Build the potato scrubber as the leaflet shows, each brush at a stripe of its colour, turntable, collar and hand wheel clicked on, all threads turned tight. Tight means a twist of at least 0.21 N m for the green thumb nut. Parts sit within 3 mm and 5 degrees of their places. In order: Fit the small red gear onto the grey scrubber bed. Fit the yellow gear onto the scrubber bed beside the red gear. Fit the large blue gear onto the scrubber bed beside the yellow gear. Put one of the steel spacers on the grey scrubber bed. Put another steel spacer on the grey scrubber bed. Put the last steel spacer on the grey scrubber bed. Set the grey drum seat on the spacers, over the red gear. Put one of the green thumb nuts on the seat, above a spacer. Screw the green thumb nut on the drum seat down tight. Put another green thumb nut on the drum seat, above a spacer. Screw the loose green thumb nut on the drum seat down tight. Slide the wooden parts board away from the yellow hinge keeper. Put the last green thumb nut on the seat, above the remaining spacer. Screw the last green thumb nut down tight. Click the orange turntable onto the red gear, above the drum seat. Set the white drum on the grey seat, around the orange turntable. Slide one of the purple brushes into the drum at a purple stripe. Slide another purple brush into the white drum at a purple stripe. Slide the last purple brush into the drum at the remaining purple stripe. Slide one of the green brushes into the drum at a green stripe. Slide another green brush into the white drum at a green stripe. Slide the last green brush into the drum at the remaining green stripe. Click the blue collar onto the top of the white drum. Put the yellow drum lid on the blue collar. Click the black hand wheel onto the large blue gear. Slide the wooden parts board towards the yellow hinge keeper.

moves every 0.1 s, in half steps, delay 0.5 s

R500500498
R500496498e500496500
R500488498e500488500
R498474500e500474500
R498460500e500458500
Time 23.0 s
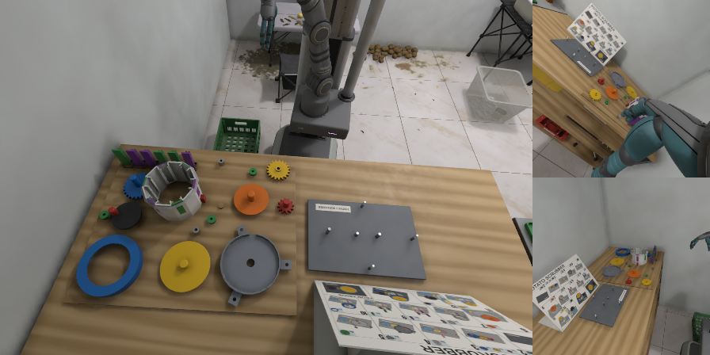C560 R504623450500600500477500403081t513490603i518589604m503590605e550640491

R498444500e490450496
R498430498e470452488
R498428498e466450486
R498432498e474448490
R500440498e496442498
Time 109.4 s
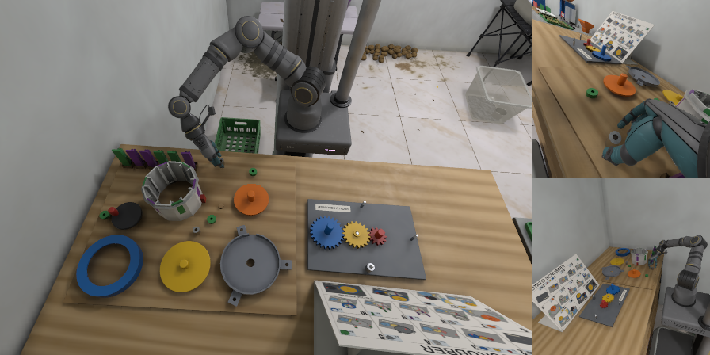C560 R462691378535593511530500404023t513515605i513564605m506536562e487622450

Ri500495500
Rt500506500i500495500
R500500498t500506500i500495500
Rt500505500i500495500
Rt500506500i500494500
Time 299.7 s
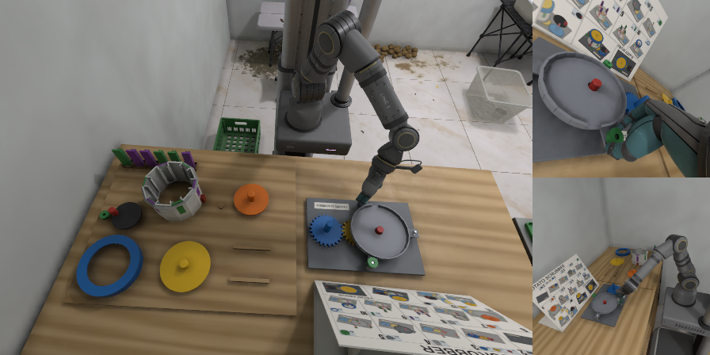C560 R576685337500600500432500427012t513522604i513556606m505536562e547598409

R496498498500550500500m500500497
R496498498500552500500
R496498498500554500500
R496498498500554500500m500500498
R496498498500554500500
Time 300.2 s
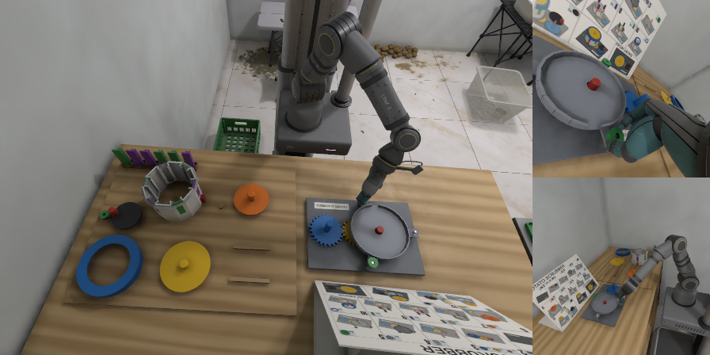C560 R576685337500600500426500433009t513525604i513556605m505537558e548600406

R496498500502554500500
R496498500502552500500t507543472i511455468m500501498
R496498500500552500500
R496498500500552500500
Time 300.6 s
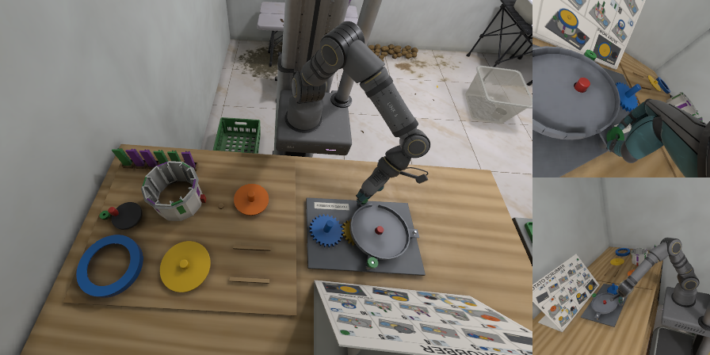C560 R576685337500600500411500455009t513525604i513556605m505537556e550603400

R496498500500554500500
R496498500500554498500
R496498500500554500500
R496498500500554500500
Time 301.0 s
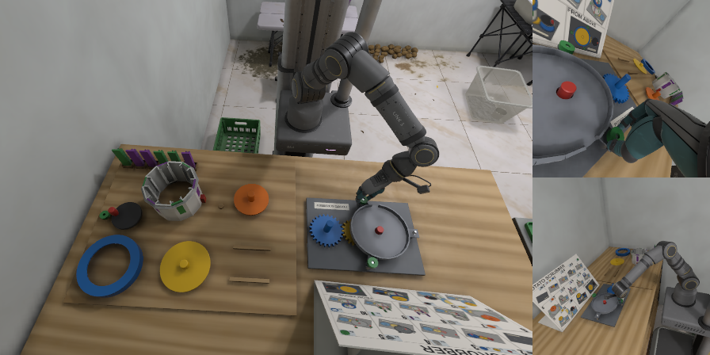C560 R576685337500600500402500479009t513525604i513556605m505537554e552606397

R498498500500554500500
R498498500500550500500
R498498502500538500500
hold
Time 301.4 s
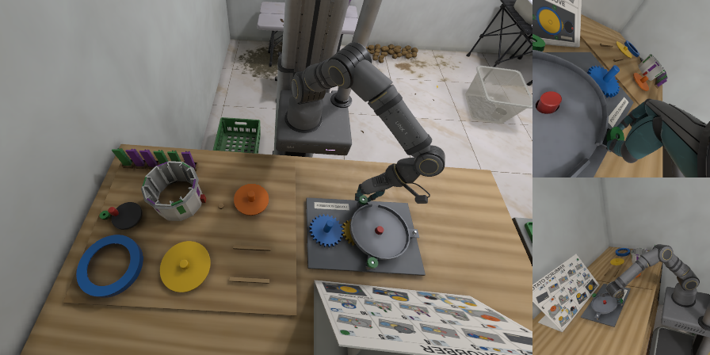C560 R576685337500600500400500510009t513525604i512556605m505538553e554611392

hold
hold
hold
Rt504535482i508462479
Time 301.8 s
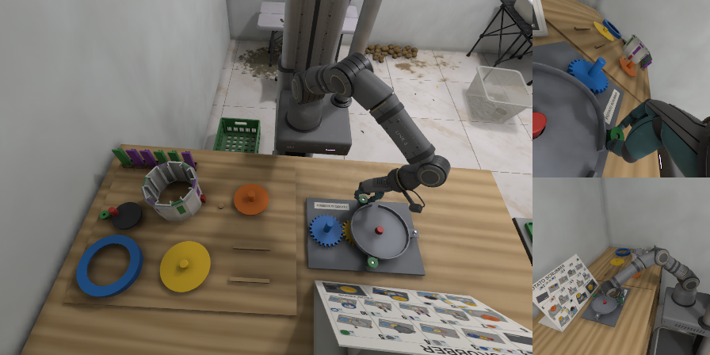C560 R576685336500600500407500536009t513525604i512556605m505538553e556615388

Rt501513496i502485496
Rt500499500i500501500
Rt500499500i500502500
R498498500t500499500i500502500
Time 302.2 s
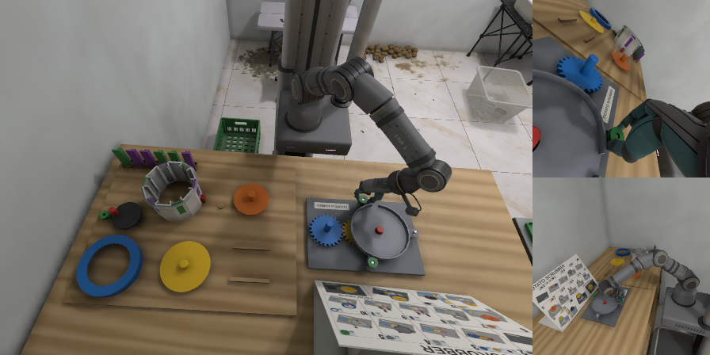C560 R576685336500600500410500543010t513525604i513556605m505538553e556615388

Rt500499500i500502500
Rt500494500i500505500m500500501
R498498500t500490500i500508500m500499505
Rt500492500i500506500m500500505
Rt500493500i500502500m500500505
Rm500500505
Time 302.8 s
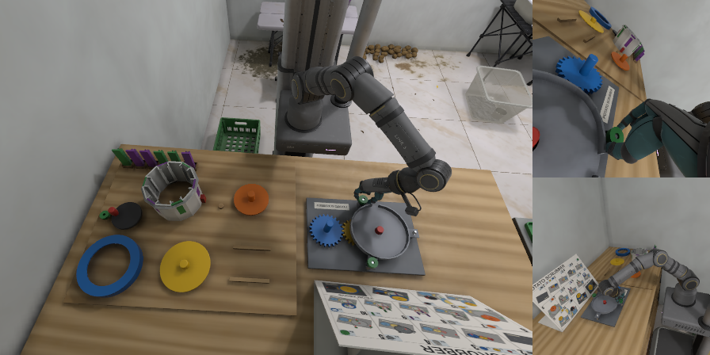C560 R576685337500600500409500543014t513522604i512559605m505538553e556615388

Rt501495500i500498500
Rm500499503
Rt502495501m500500502
Rt502495501
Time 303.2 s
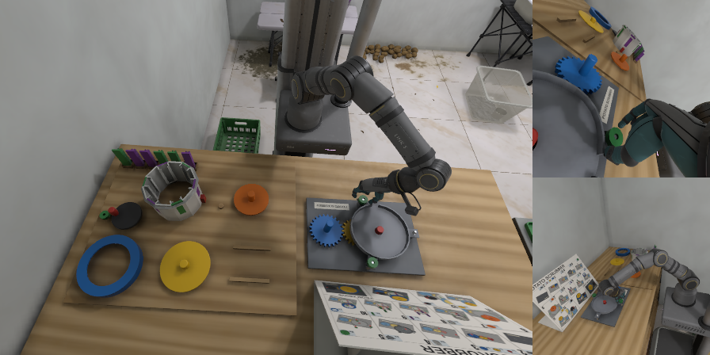C560 R576685337500600500409500543022t512517604i512566605m505537557e556615388

hold
Rt503495501
R500498498500498498500
R500492498500492498500
R498484498500484500500
R498484498500472500500t503498500
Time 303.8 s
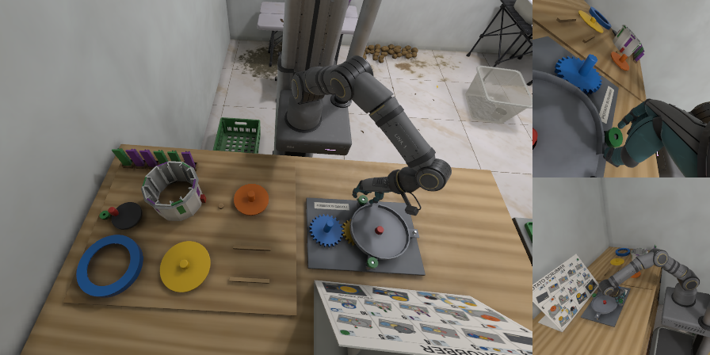C560 R576685337500600500409500542024t511514604i512564605m505537562e556615388

R498488500500462500500
R498496500500454500500t499503500
R498498500500450500500
R498498500500450500500t498504500e484476522
R498498500500450500500
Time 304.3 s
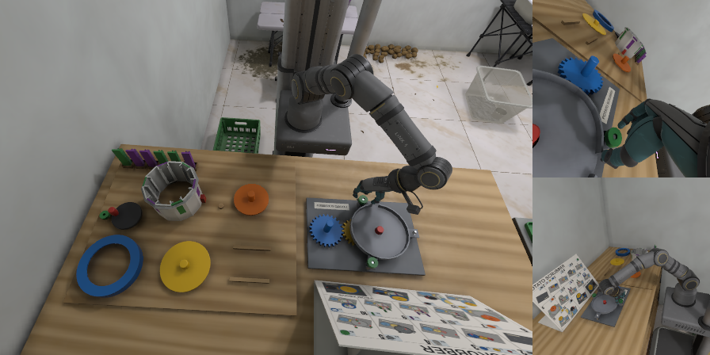C560 R576684337500600500408500538027t513511605i512564605m505537562e556614388

R498498500500450500500
R498500500500450500500
R500500500500450500500
R500498500500450498500
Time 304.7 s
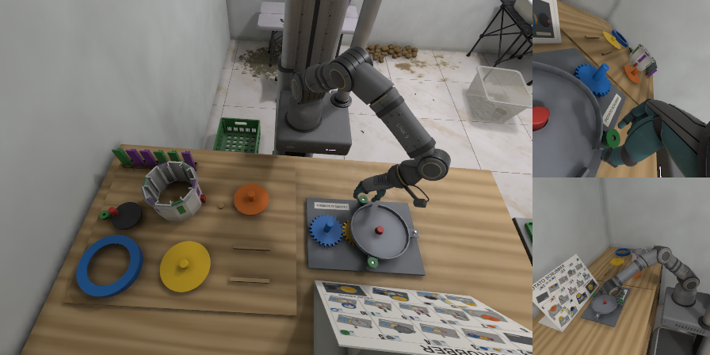C560 R576683337500600500401500513025t513513605i512564605m505537562e554610392

R498498500498448498500
R498498500498448500500
R498500500498450500500
R498500500500450500500
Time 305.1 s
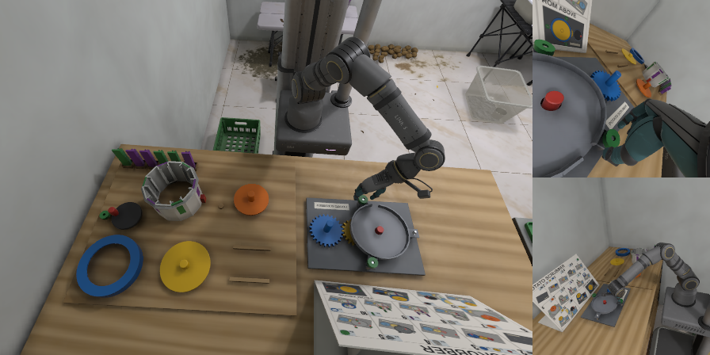C560 R576683337500600500401500486023t513515605i512564605m505537562e552606396

R498500500500450500500
R498498500500450500500
R498498500500452500500
R498498500500456500500
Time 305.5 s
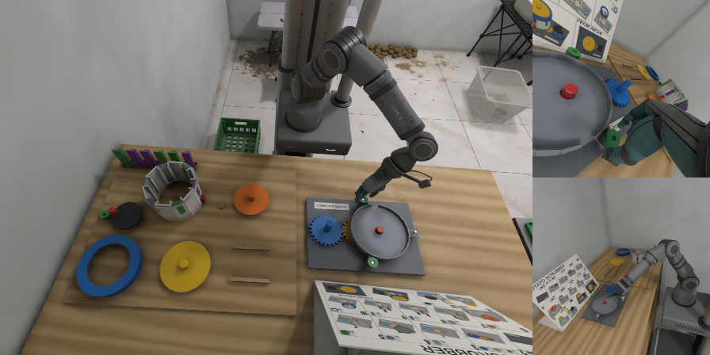C560 R576683337500600500407500463023t513515605i512564605m505537562e550603400

R498498500500468500500
R498500500500480500500
hold
hold
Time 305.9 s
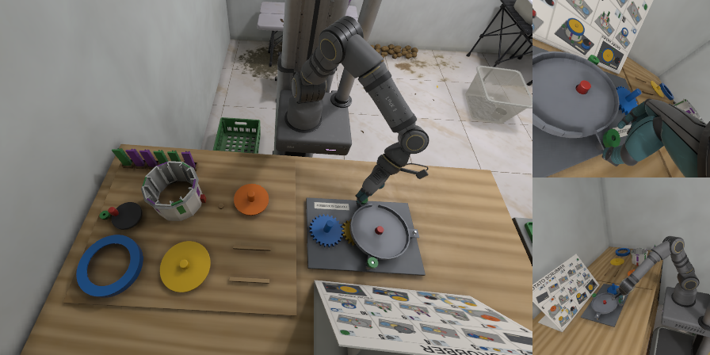C560 R576683337500600500420500440023t513515605i512564605m505537562e548600405

hold
hold
R498506498
R498514498
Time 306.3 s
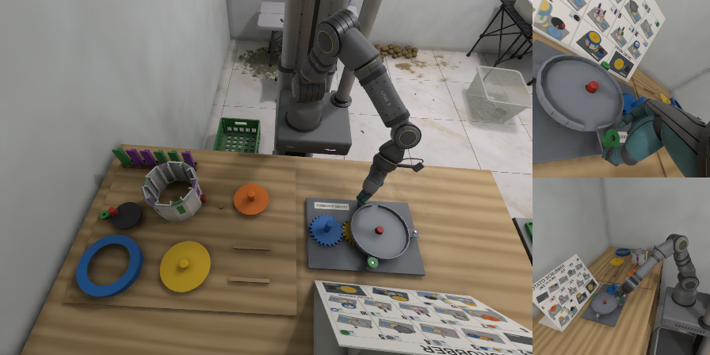C560 R576683337500600500431500427023t512515605i512564605m505537562e547598409

R498514498
hold
R498504500
hold
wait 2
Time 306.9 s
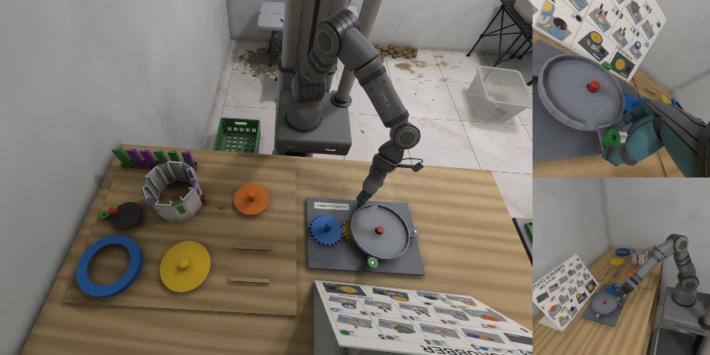C560 R576684337500600500432500427023t512515605i512564605m505537562e547598409

Rt500504500i500497500
Rt500506500i500495500
Ri500495500
Rt500506500i500494500
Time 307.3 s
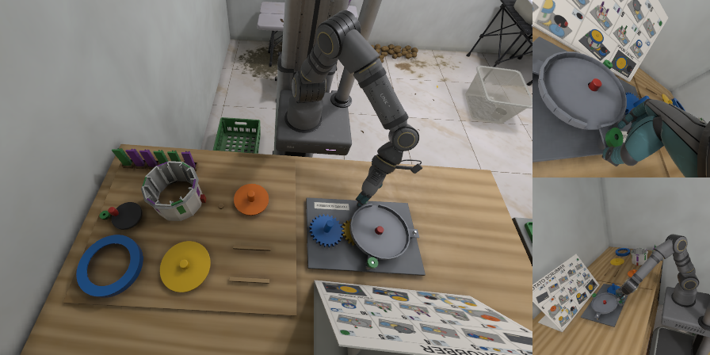C560 R576685337500600500432500427023t512515605i512564605m505537562e547598409

Rt500506500i500494500
Rt500501500i500494500
Rt501511497i502490497
Rt503530488i505472488m500500498
Rt507545474i509460474m500500497
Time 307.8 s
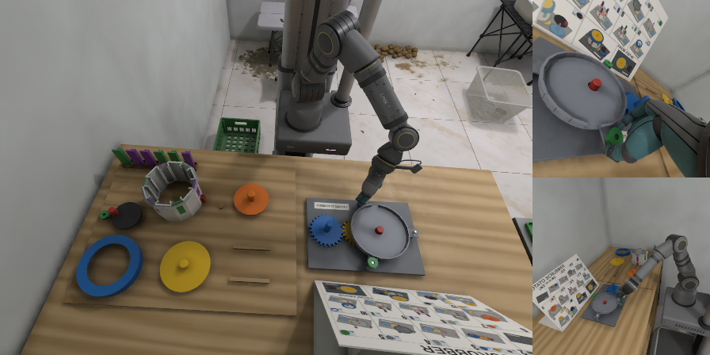C560 R576685337500600500432500427016t513520605i512559605m505537562e547598409

Rt508547470i509458470
R498498500500504500500t509547469i509457469m500500497
R498498500500516500500t509546470m500500497
R498498498500532500500
R496498498500544500500m500500497
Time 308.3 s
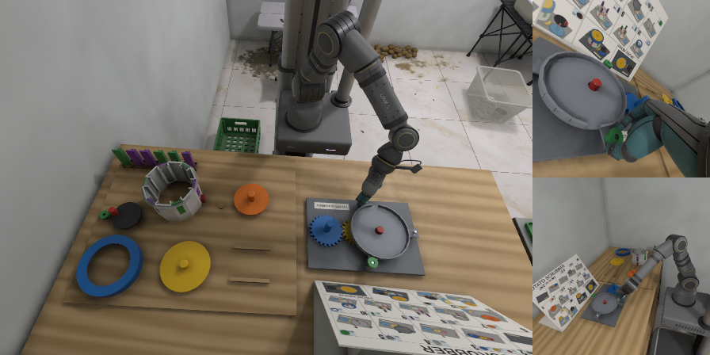C560 R576685337500600500432500427011t511523604i513555605m506537561e547598409

R496498498500552500500
R496498498500554500500
R496498498500554500500t511544471m500500498
R496498498500554500500
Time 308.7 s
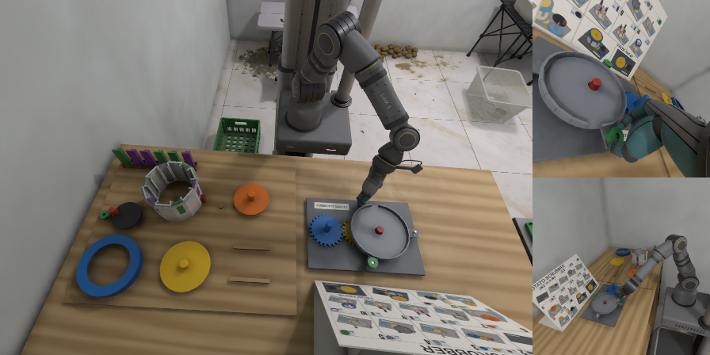C560 R576685337500600500430500429009t511525604i513557605m506537558e547599408

R494498500500554500500
R494498500500554500500t513544470i509456469m500501498
R494498500500554498500e508526466
R496498500500544498500
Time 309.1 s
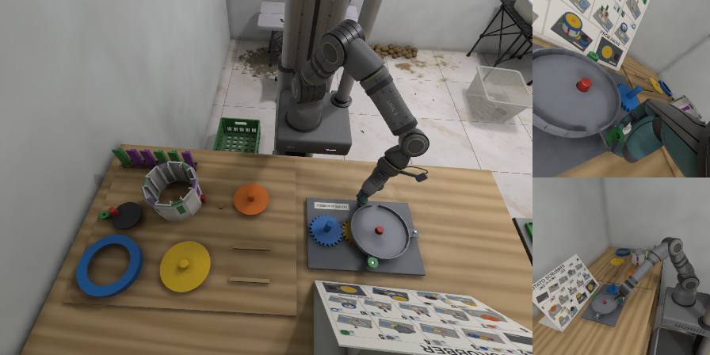C560 R576685337500600500412500452009t509525604i514557605m506537555e550602402

R496498500500536500500
R496496502502526500500
R496498502502522500500t516544470i509456470
R496496502500520500500
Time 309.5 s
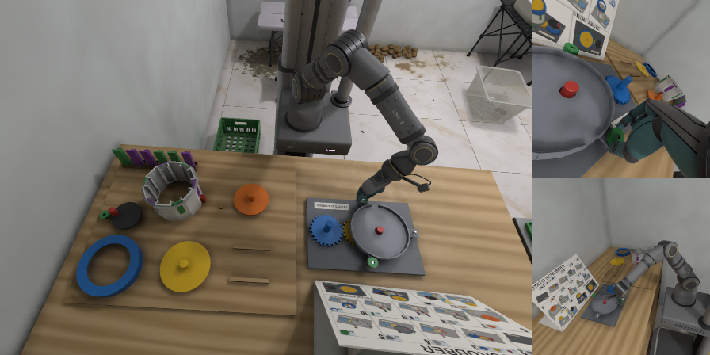C560 R576685336500600500403500477010t508525604i514556605m506538553e552606397

R496496502500520500500
R496498502500520500500t518544470
R496498502500520500500
R496496502500520500500
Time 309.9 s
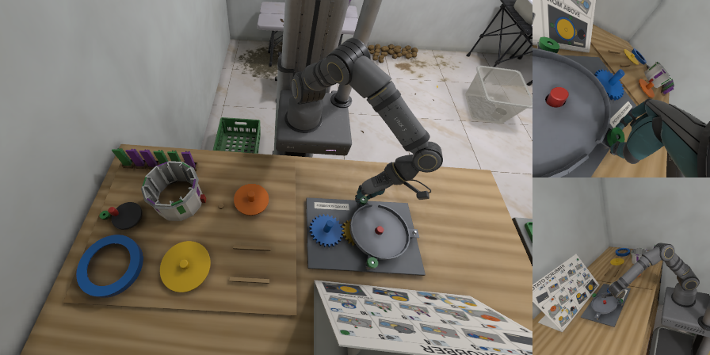C560 R576685336500600500400500493009t506525603i515556605m506538552e553608394

R496498500500520498500
R496498500500520498500
R496498500500520500500
R496498500500518500500i511456471
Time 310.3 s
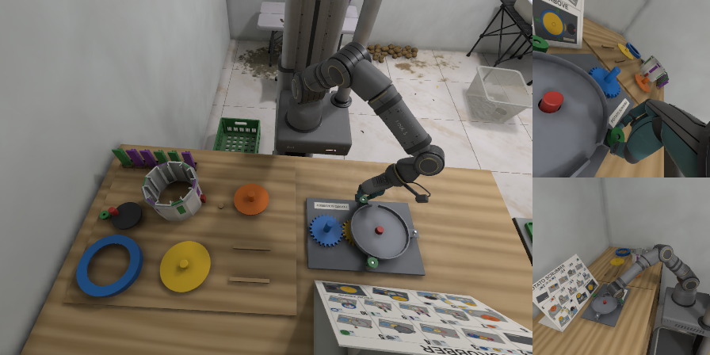C560 R576685336500600500400500503010t509525604i514556605m506538552e554610393

R498500500500500500500
hold
hold
hold
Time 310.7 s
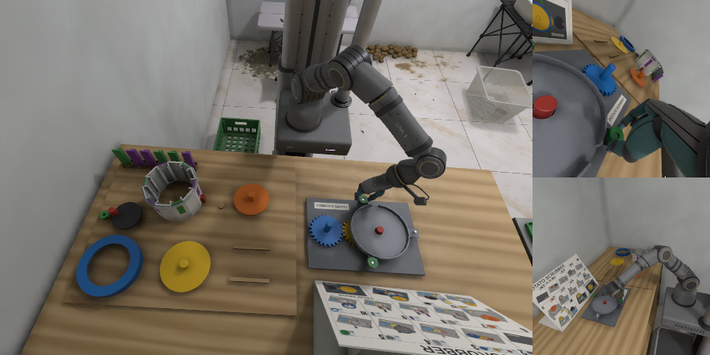C560 R576685337500600500401500512010t512525604i513557605m506538552e554611392

hold
R496498500500516500500
R494496500502530500500
R494496500502530500500
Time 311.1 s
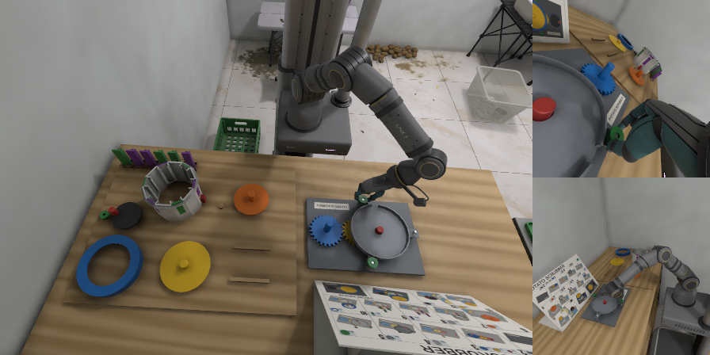C560 R576685337500600500401500512010t513525604i512557605m506538552e554611392

hold
R494496500500510500500
hold
hold
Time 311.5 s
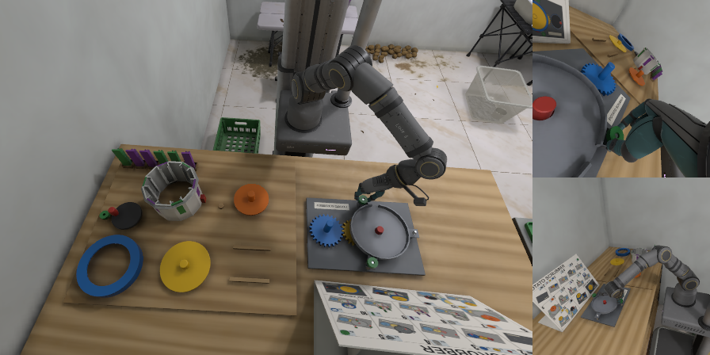C560 R576685337500600500401500514010t513525604i512557605m506538552e554611392

R498498500500500500500
hold
hold
hold
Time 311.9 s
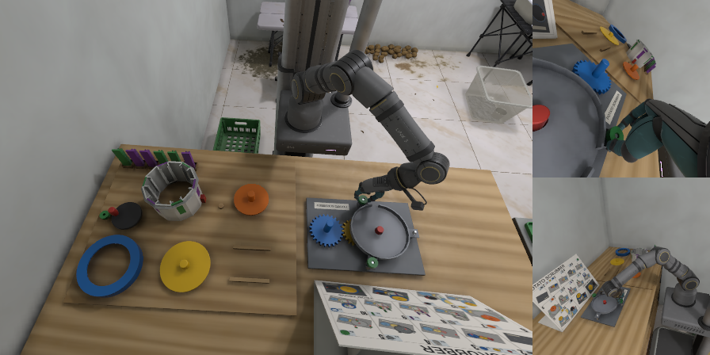C560 R576685337500600500403500524010t513525604i512557605m506538552e555612390

R498498500500500500500
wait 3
Rt511544471i511457473
Rt506524491i504476492
Rt500499500i500499500
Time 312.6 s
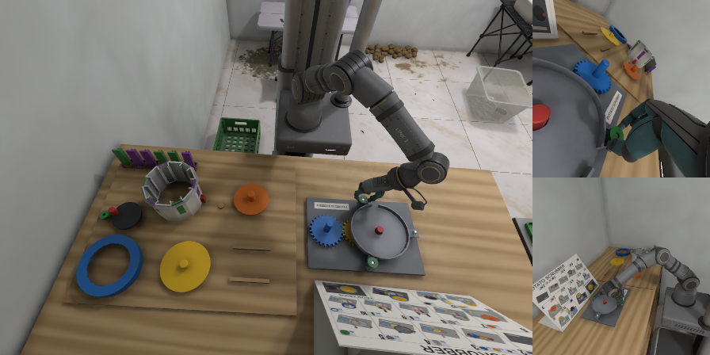C560 R576685337500600500403500523010t513525604i512557605m506538552e555612390

Ri500501500
Rt500499500i500502500
Rt501499499i500502499
Rt501498500i500503500
Rt501490499i500508500m500499504
R498500500t500491500i500508501m500500505
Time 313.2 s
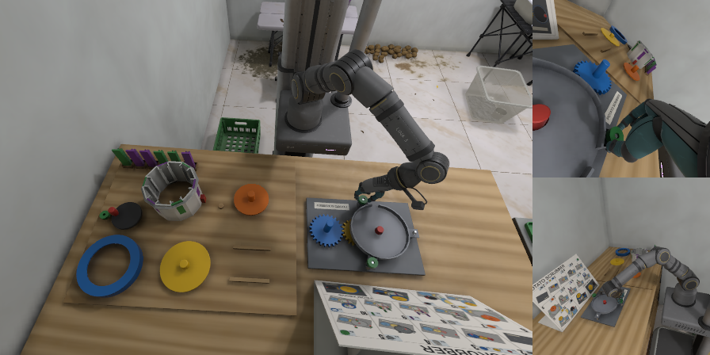C560 R576685337500600500403500522013t513523605i512558605m506538552e555612390

Rt500494500i501504500m500500505
Rt499499500i500499500m500500505
Ri501497500m500500504
Ri500497500m500499504
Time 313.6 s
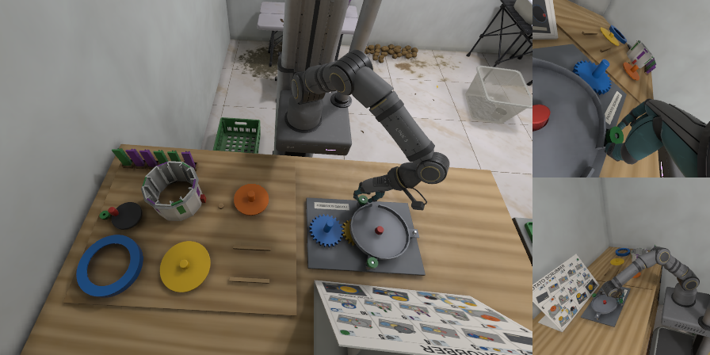C560 R576685337500600500403500523016t513521604i512561605m506538552e555612390

hold
hold
R496470502500504500500t500496500i500504500
R492444504502502500500
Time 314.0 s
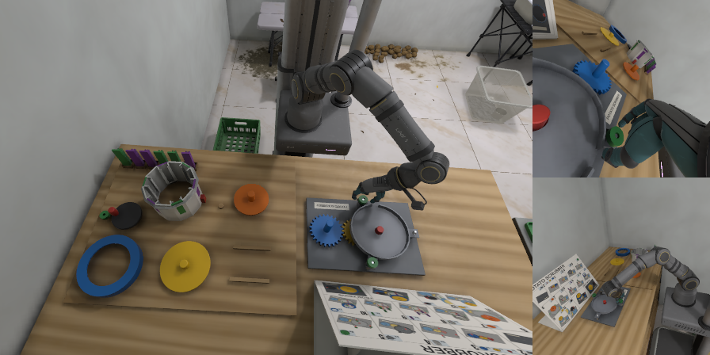C560 R576685337500600500403500523025t513514604i513566605m506537559e555613390

R484426510510492498500
R474430516520478498500
R464450516528466496500
R458468514534462496500
R454482512536460496500
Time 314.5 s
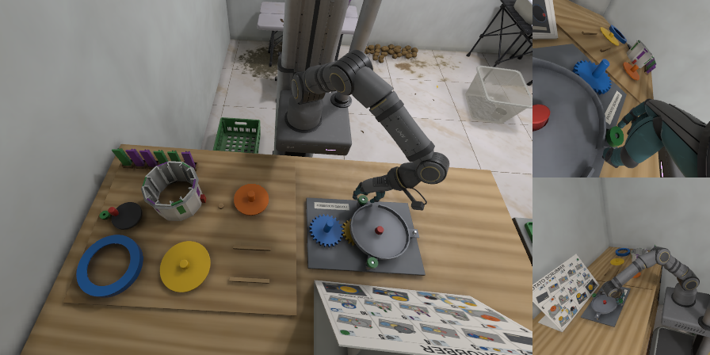C560 R576684337500600500403500524026t512513604i513566605m506536562e555612391

R452490510536460496500
R450496510536460496500
R450500510536460494500
R448500510536460494500
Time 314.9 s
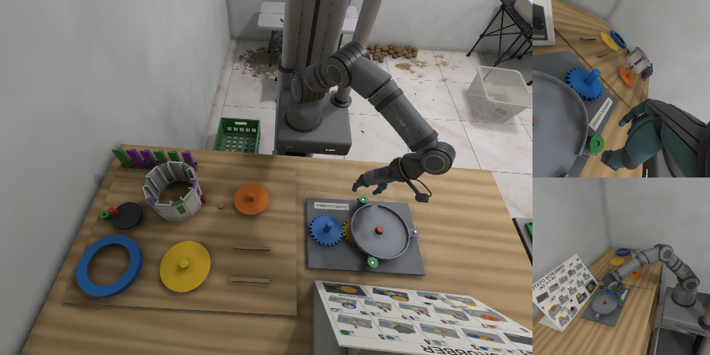C560 R573675339501600508401500516029t512510604i513568605m506536562e553609394

R446502510538460494500
R446502510538460494500
R444502510538460494500
R444502510538462494500
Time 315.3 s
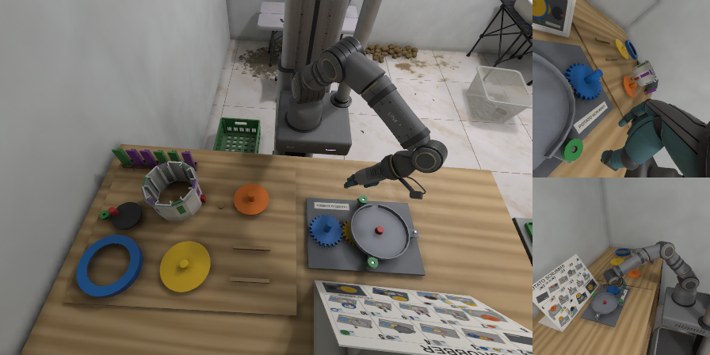C560 R566672342499596529400501492029t512510604i513568605m506536562e548606395

R442502512538462492500
R442502512538462492500
R442502514538462492500
R442502514538462492500
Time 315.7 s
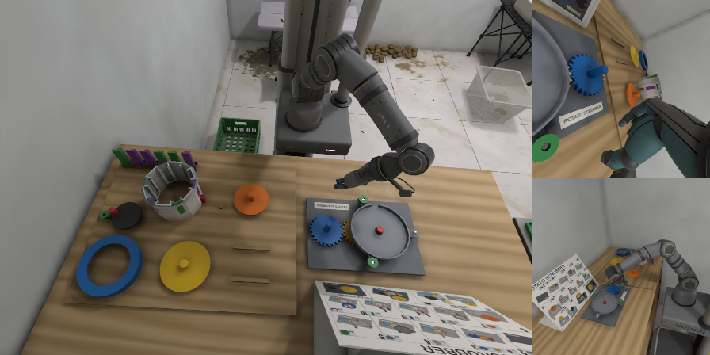C560 R559672343495590544404507475029t512510604i513568605m506536562e546606396

R440502514540462492500e474498502
R440502514540464492500
R440502514540464490500
R440500516540464490500
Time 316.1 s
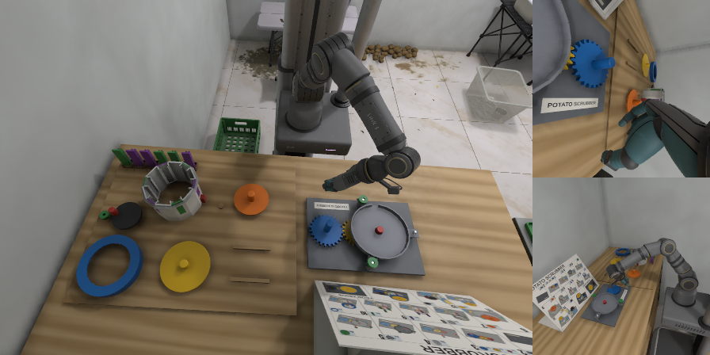C560 R549673346487578561412519456029t512510604i513568605m506536562e542605397

R440500516540464490500
R438500517540464490500
R438500517540466490500
R438500517540466488500
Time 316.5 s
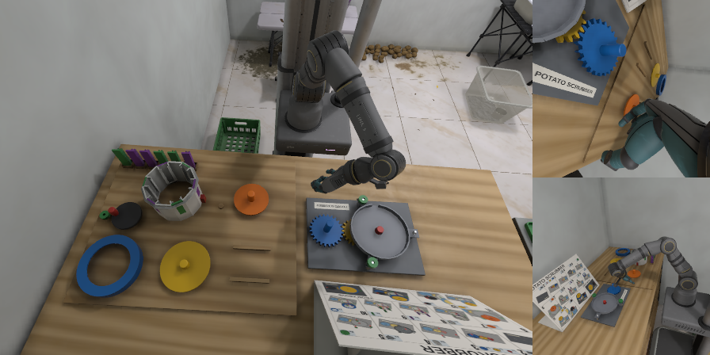C560 R541672348478567571422531446029t512510604i513568605m506536562e539604397

R438500517540466488500
R438498517542466488500
R438498517542466488500
R438498517542466488500
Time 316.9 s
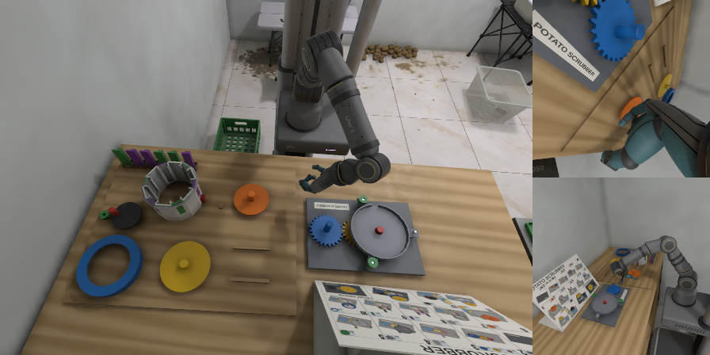C560 R530672351465550579436549441029t512510604i513568605m506536562e535604398

R438500517542468486500
R438500517542468486500
R438500517542468484500
R438500517542468484500
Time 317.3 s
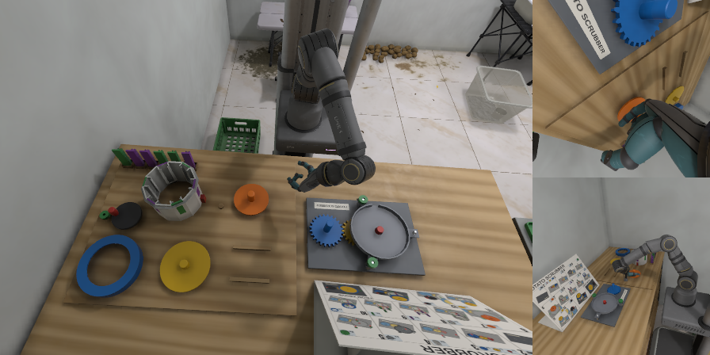C560 R522672354455538581449563442029t512510604i513568605m506536562e533603399

R438498517542468484500
R440500516542470484500
R440500516542470484500
R440500516542470484500e476502504
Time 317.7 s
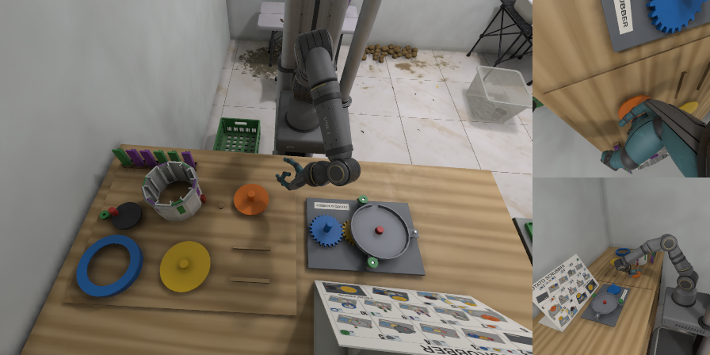C560 R512671356443523579463579451029t512510604i513568605m506536562e531603400

R440500516542470482500
R440500516542470482500
R442502516542470480500
R442502516542472480500
